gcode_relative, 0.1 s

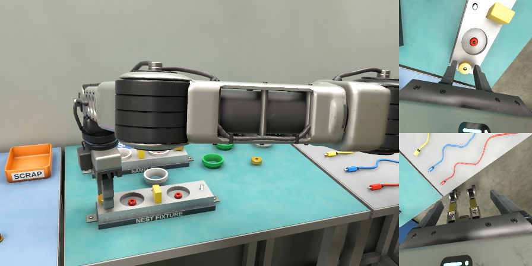R 388 -110 279, 0 0 -100, 0 -100 0, 110. L 202 652 52, 1 1 -100, -87 -49 -1, 39. Base. Camera -422 438 491, 91 4 -41, 6 -100 4

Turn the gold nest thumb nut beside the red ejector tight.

T2 G91 G1 X0.0 Y0.0 Z0.0 A0.0 B0.0 C0.0 S17.1
